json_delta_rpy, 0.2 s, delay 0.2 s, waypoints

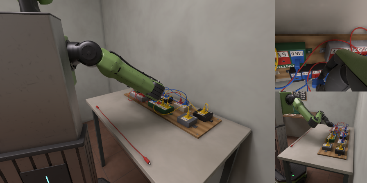R 335 -512 935, -5 -100 -8, 49 4 -87, 1, tips 13 37 123, 17 61 126, 7 46 63, -10 38 59. Base. Camera -531 -230 1258, 91 -21 -36, -24 -97 -2

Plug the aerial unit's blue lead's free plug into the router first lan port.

{"arm": {"position": {"x": -0.4, "y": -20.7, "z": 27.5}, "rotation": {"roll": 1.2, "pitch": -13.8, "yaw": -14.3}, "grip": 0.00, "thumb": {"thumb_x": 6.9, "thumb_y": 31.6, "thumb_z": -15.5}, "index": {"index_x": 4.3, "index_y": -30.3, "index_z": -14.5}, "middle": {"middle_x": 0.0, "middle_y": -0.7, "middle_z": 0.8}, "ring": {"ring_x": 0.0, "ring_y": 0.0, "ring_z": 0.1}}, "base": {"forward": -0.1, "left": 0.0, "turn_left": 0.1}}
